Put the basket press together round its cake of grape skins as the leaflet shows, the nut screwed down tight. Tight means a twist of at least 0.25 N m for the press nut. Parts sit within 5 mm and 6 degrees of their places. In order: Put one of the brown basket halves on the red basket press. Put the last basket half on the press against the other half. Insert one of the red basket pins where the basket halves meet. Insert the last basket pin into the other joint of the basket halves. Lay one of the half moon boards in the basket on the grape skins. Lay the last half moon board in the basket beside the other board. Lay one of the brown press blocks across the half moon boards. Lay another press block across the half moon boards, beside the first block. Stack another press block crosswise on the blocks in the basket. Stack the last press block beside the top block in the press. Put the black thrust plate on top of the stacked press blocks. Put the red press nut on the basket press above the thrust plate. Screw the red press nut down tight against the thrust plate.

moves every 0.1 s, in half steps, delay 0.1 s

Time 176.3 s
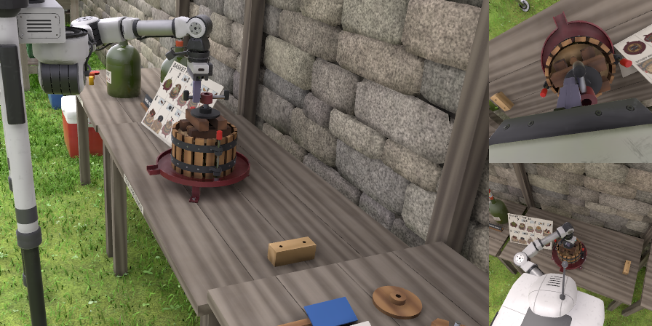C524 R468630660499600500475500597000e379585675

R510500572
R539502572
R568502550
R584502522
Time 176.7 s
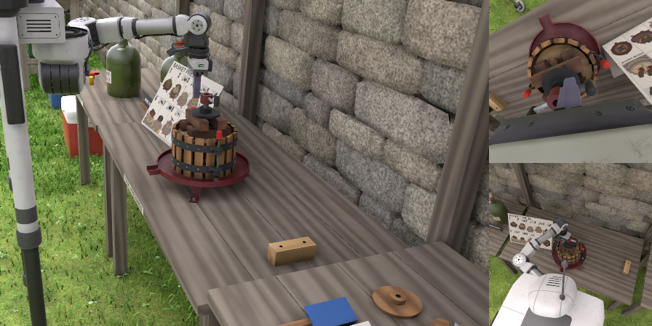C524 R472630675499600499475500597000e385585676

R585502482
R570502449
R540502425
R507502414
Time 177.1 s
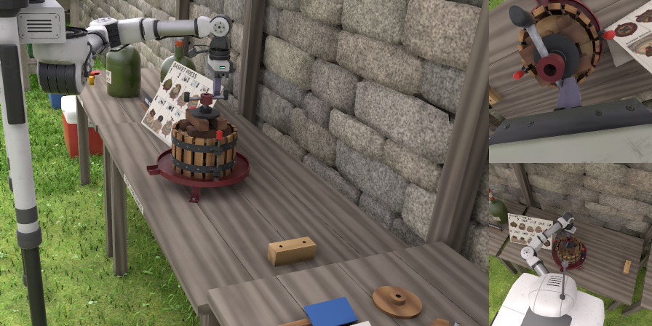C524 R488630670499600500475500597000e399584675

R470502421
R439500439
R420500472
R414500506
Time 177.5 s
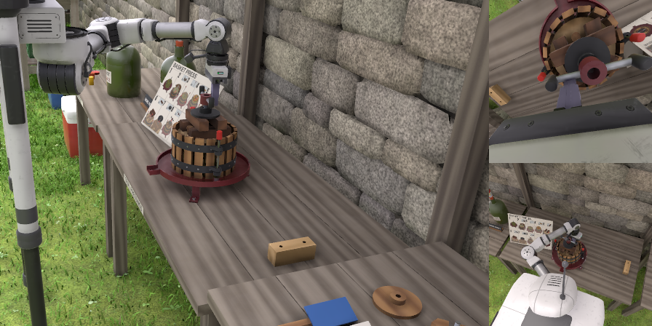C524 R480630655499600501475499597000e391584676

R427502541
R448502570
R486502584
R520502584
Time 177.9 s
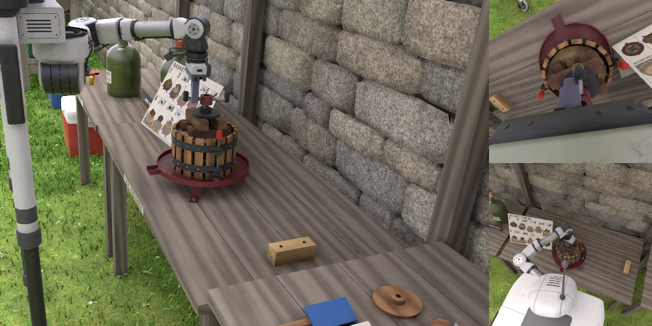C524 R467631665500600500475500597000e378586675

R553502565
R577502539
R586502501
R580502467
